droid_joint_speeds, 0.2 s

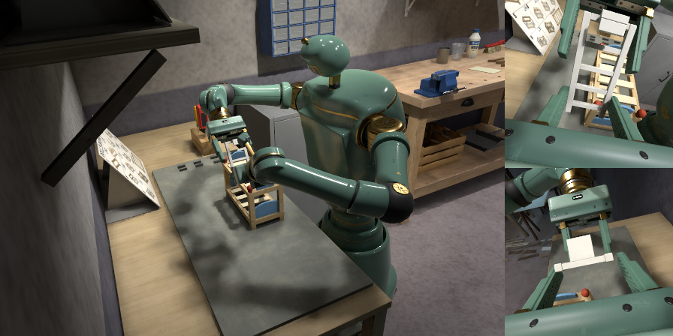R joints 111 22 -79 91 -77 55 -40, 529 103 289, 2 86 -52, 100 -1 2, 80. L joints 95 55 -65 98 -72 81 -75, 531 149 249, -1 -86 -52, -100 1 0, 57. Torso joints 213. Base. Camera 852 991 763, -33 -81 -48, -91 42 -7

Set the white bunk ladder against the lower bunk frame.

[0.08, -0.08, -0.10, -0.04, 0.07, -0.10, 0.04, 0.27, 0.04, 0.00, 0.01, 0.01, 0.00, 0.02, 0.02, 0.57, -0.014, 0.000, 0.000, 0.00]
